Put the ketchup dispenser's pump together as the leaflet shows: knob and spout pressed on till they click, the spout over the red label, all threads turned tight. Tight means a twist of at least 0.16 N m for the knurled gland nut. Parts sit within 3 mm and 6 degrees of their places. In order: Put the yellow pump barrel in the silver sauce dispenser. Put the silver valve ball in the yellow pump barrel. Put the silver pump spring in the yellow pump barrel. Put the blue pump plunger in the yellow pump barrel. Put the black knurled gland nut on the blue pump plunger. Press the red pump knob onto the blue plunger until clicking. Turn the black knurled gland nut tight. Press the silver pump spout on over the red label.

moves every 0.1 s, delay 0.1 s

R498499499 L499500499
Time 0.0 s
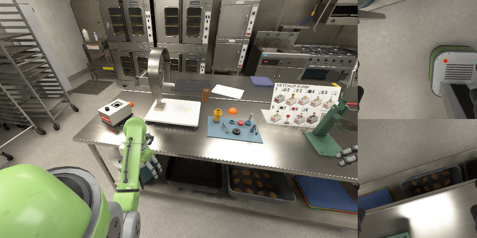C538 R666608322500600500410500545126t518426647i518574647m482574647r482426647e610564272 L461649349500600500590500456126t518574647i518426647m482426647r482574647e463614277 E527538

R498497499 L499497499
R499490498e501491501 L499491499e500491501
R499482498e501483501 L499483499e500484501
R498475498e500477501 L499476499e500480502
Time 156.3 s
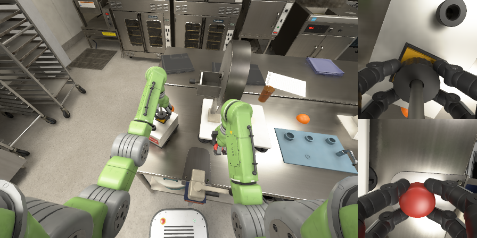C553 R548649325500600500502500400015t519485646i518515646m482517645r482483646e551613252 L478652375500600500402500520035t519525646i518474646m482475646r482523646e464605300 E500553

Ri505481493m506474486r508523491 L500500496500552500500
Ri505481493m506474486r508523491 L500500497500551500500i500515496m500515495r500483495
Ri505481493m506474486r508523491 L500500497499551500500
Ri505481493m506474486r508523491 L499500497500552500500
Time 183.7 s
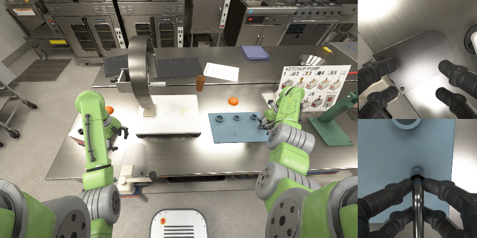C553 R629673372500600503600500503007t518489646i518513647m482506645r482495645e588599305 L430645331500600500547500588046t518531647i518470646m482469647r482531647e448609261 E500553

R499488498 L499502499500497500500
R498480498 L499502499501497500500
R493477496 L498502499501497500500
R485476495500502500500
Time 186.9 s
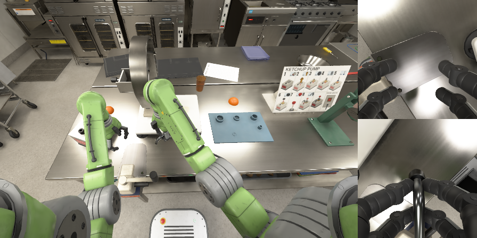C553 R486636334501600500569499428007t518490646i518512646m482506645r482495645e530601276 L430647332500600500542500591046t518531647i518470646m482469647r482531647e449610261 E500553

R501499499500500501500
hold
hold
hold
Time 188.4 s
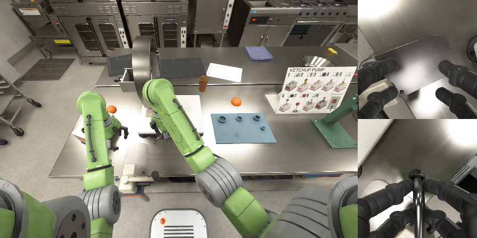C553 R485636334499600500569501427007t518490646i518512646m482506645r482495645e526601276 L429646332499600500542500591046t518531647i518470646m482469647r482531647e446610261 E499553

B503542560
B503547567
B503550571
B502549570
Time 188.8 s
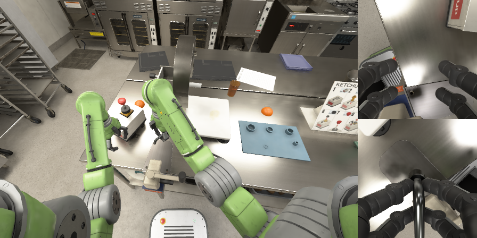C553 R485636333500600500569500427007t518490646i518512646m482506645r482495645e528601275 L430647331500600500542500591046t518531647i518470646m482469647r482531647e448610260 E499553

B502546566
B502541558
B503534549
B502525536
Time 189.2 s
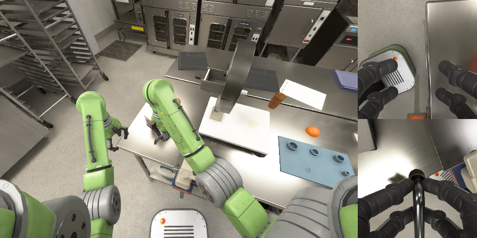C553 R487636333500600500569500427007t518490646i518512646m482506645r482495645e531601275 L431647331500600500542500591046t518531647i518470646m482469647r482531647e450610260 E500553

B501514521
hold
hold
hold
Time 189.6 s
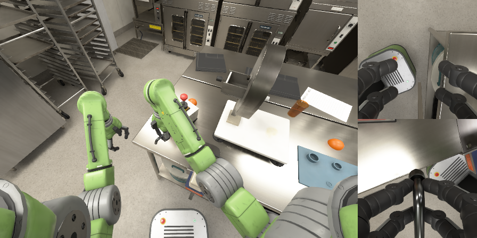C553 R488636334500600500569500427007t518490646i518512646m482506645r482495645e532601276 L432647331500600500542500591046t518531647i518470646m482469647r482531647e452610261 E500553

hold
hold
L496501499
hold
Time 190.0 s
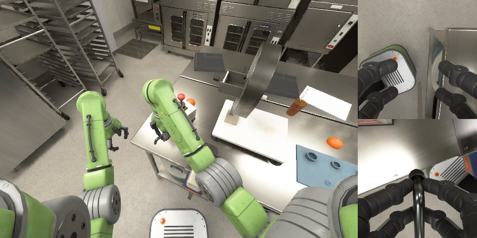C553 R485636334500600500569500427007t518490646i518512646m482506645r482495645e528601276 L430646332500600500542500591046t518531647i518470646m482469647r482531647e447610261 E499553

hold
hold
hold
R502499505
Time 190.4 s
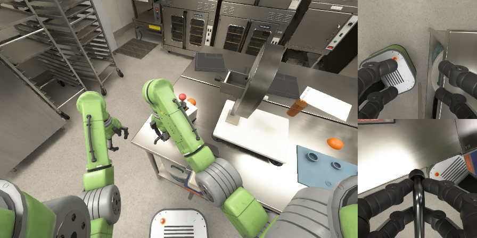C553 R486636334500600500569500427007t518490646i518512646m482506645r482495645e529601276 L431647331500600500542500591046t518531647i518470646m482469647r482531647e449610261 E500553

R500499513
R499499525e493492520
R499498536500499500500e492486527
R500496546e490480533 Le500501500
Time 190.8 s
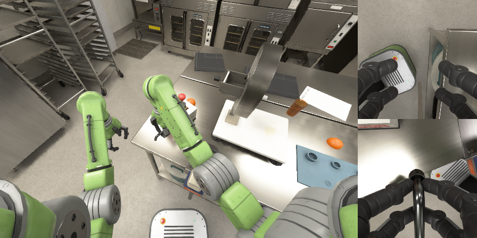C553 R486636340500600500569500427007t518490646i518512646m482506645r482495645e527600281 L430647332500600500542500591046t518531647i518470646m482469647r482531647e448610261 E500553

R501494551e489481539
R501494553502499501500e489482541
R501497552
R500501546502499501500
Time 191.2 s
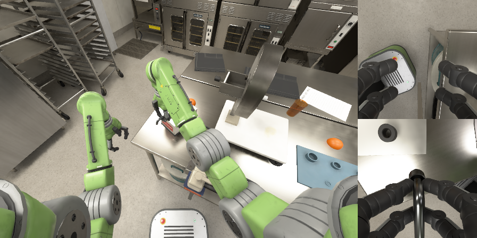C553 R485634362501600499570498428007t518490646i518512646m482506645r482495645e522591297 L430647331500600500542500591046t518531647i518470646m482469647r482531647e449611261 E500553

R500505539
R501505528
R501504517
R502502508
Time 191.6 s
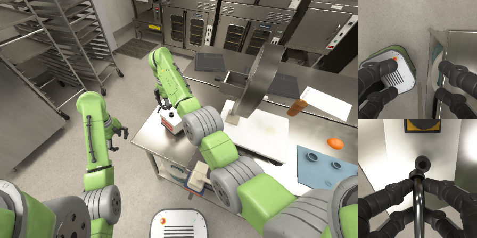C553 R485636379501600499571499429007t518490646i518512646m482506645r482495645e519584311 L430647331500600500542500591046t518531647i518470646m482469647r482531647e449611260 E500553

hold
hold
hold
R502501495500499500500
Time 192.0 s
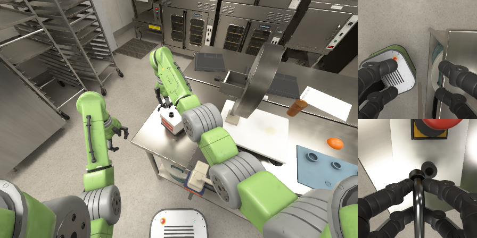C553 R485637382500600500570500429007t518490646i518512646m482506645r482495645e519583312 L430647331500600500542500591046t518531647i518470646m482469647r482531647e449610261 E500553

R504502492499499499500
R506503490498499498500
R507505489497499499500
R506507491498500499500
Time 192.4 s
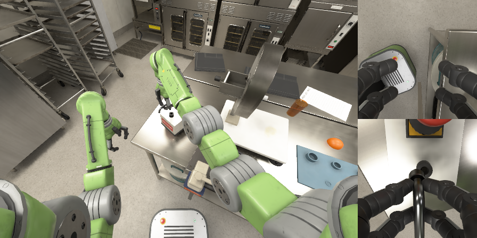C553 R486638379501600499571498430007t518490646i518512646m482506645r482495645e519585311 L430647331500600500542500591046t518531647i518470646m482469647r482531647e449610261 E500553

R504509495
R502509497
R501509498
R501506499
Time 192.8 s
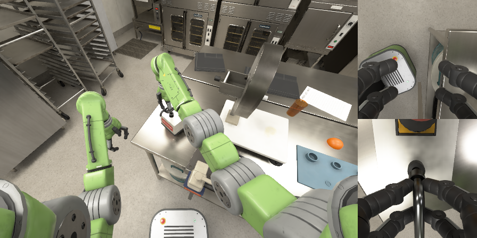C553 R487642377502600497571496430007t518490646i518512646m482506645r482495645e520587310 L430647331500600500542500591046t518531647i518470646m482469647r482531647e449610261 E500553

R501503499
hold
hold
hold
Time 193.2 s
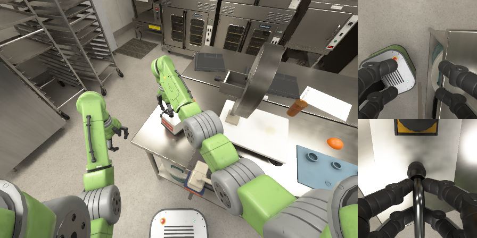C553 R487644377503600497571496430007t518490646i518512646m482506645r482495645e520589310 L430647331500600500542500591046t518531647i518470646m482469647r482531647e449610261 E500553

R501501499
R501503499
R502505498
R502507498
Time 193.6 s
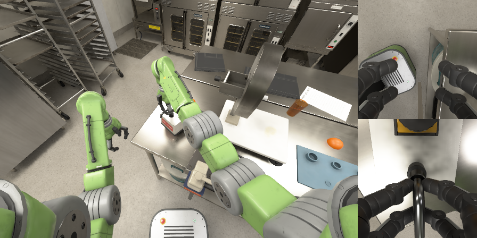C553 R487645377503600497571496430007t518490646i518512646m482506645r482495645e520589310 L430647331500600500542500591046t518531647i518470646m482469647r482531647e449610261 E500553

R501507499
R501507499
R501510498
R501513498
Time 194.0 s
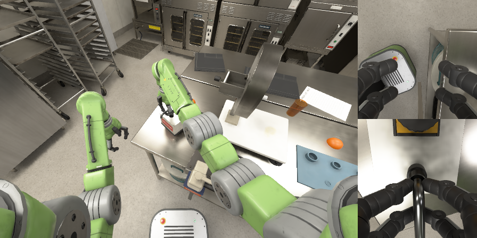C553 R487647378503600498571496430007t518490646i518513646m482506645r482495645e520590311 L430647331500600500542500591046t518531647i518470646m482469647r482531647e449611261 E500553

R501515498
R501516499
Rt500508497i500486496m500491496r500509496
Rt500505499i500489498m500495498r500505498
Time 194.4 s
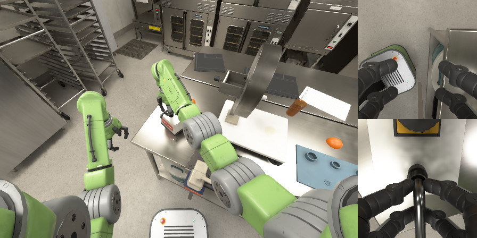C552 R487648379503600499571497430007t518490646i518514645m482506645r482495645e519591312 L430647332500600500542500591046t518531647i518470646m482469647r482531647e448611263 E500553

hold
hold
R502510498
R502505498
R502502498
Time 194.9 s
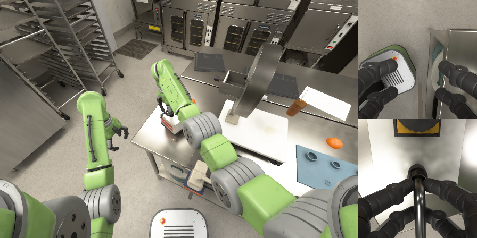C553 R487647379503600498571496430007t518490646i518514646m482506646r482494646e519590311 L430647332500600500542500591046t518531647i518470646m482469647r482531647e448611262 E500553

R502498498
R502496497t500506497i500487496m500492496r500508496
R501495497t500508496i500486495m500491496r500509496
Rt500510495i500485494m500489495r500511495
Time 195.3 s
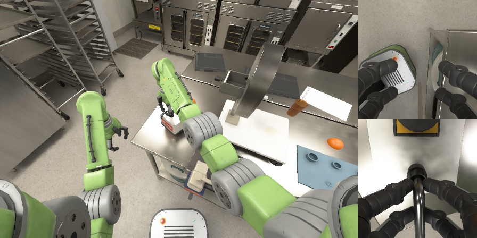C553 R488647377503600497571496430008t518489647i518513647m482506645r482494646e520590309 L430647331500600500542500591046t518531647i518470646m482469647r482531647e449610261 E500553

R501496498t500511495i500484493m500488494r500512494
Rt500512494i500483492m500487493r500514493
Rt500513494i500482492m500486493r500515493
Rt500510496i500486494m500489495r500511495
Rt500503499i500495499m500496499r500504499
Rt500499500i500501500m500501500r500499500
Rt500499500i500501500m500501500r500499500
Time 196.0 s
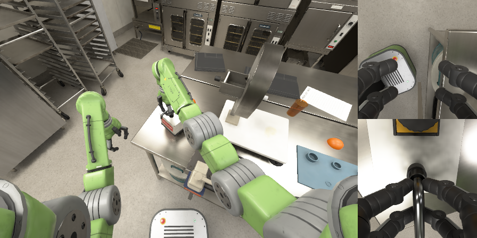C553 R487647377502600496571496430008t518489647i518513647m482506645r482494646e520590309 L430647331500600500542500591046t518531647i518470646m482469647r482531647e449610260 E500553

Rt500498499i500502499m500502499r500498499
Rt500498499i500502499m500502499r500498499
Rt500494500i500505500m500507500r500492500
Rt500490500i500510500m500515501r500486501
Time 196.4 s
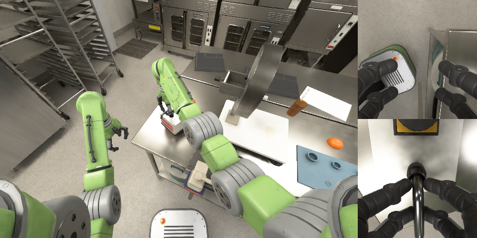C553 R487646377502600497571496430012t518487647i518515647m482508645r482492645e520590310 L430647331500600500542500591046t518531647i518470646m482469647r482531647e449610261 E500553

Ri500507500r500487501
Rm500509501r500491501
hold
Rr500498500
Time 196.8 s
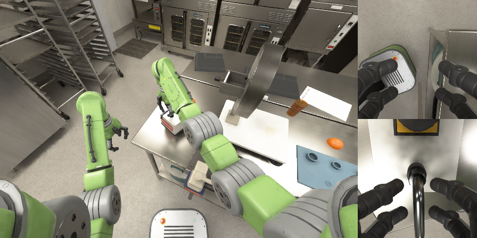C553 R487646377502600497571496430029t518477647i518523647m482522646r482479646e520590310 L430647331500600500542500591046t518531647i518470646m482469647r482531647e449610261 E500553

hold
Rr500499500
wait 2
R501498499
R501495499
R502490498
R502481498
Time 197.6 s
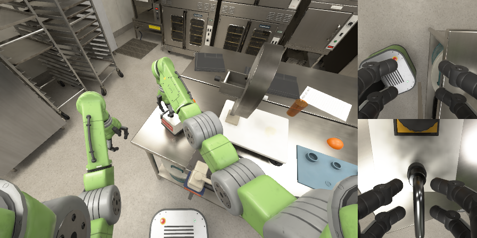C553 R487645377502600497571496430030t518477647i518523647m482522647r482477646e520589310 L430647331500600500542500591046t518531647i518470646m482469647r482531647e449610261 E500553

R504475496
R510470492
R517469487
R525472480501500501500
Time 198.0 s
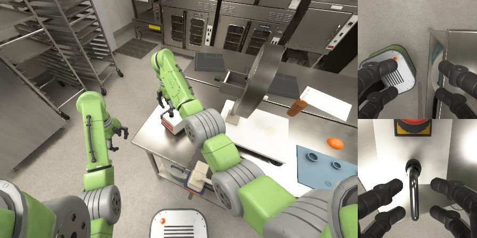C553 R489635376502600497571497430030t518477647i518523647m482522647r482477646e521585308 L430647331500600500542500591046t518531647i518470646m482469647r482531647e449610260 E500553

R531477476
R531482477501500501500
R526486480
R518491486
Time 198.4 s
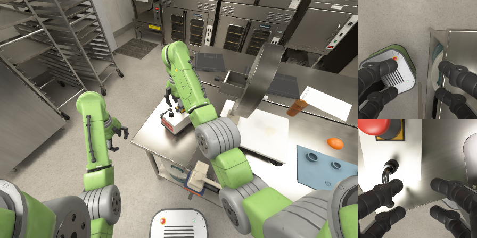C553 R500625368500600500571500430030t518477647i518523647m482522647r482477646e529584299 L430647331500600500542500591046t518531647i518470646m482469647r482531647e449610261 E500553

R510495492
hold
hold
R501500498500500500500
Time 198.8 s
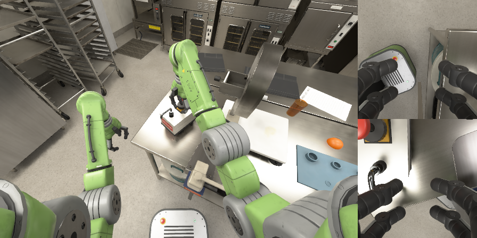C553 R505622364500600500571500430030t518477647i518523647m482522647r482477646e532583295 L430647331500600500542500591046t518531647i518470646m482469647r482531647e449610261 E500553

hold
hold
hold
hold
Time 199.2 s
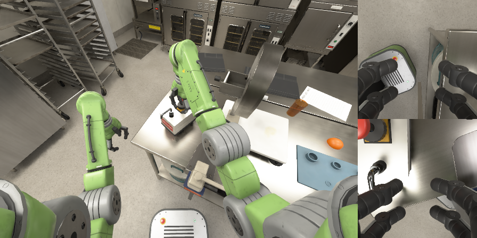C553 R505622364500600500571500430030t518477647i518523647m482522647r482477646e532583295 L430647331500600500542500591046t518531647i518470646m482469647r482531647e449610261 E500553

hold
hold
hold
hold
hold
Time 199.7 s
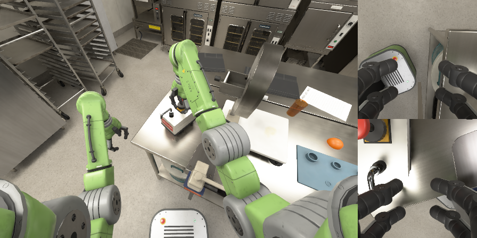C553 R505622364500600500571500430030t518477647i518523647m482522647r482477646e532583295 L430647331500600500542500591046t518531647i518470646m482469647r482531647e449610261 E500553

hold
hold
hold
hold
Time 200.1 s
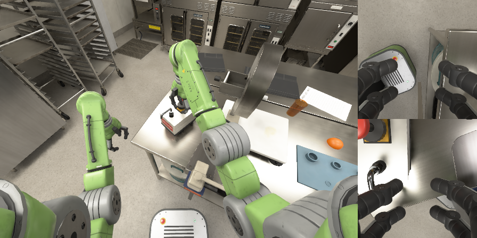C553 R505622364500600500571500430030t518477647i518523647m482522647r482477646e532583295 L430647331500600500542500591046t518531647i518470646m482469647r482531647e449611261 E500553

hold
hold
hold
hold
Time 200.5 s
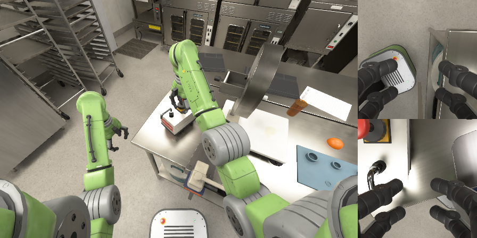C553 R505622364500600500571500430030t518477647i518523647m482522647r482477646e532583295 L430647331500600500542500591046t518531647i518470646m482469647r482531647e449610261 E500553

done
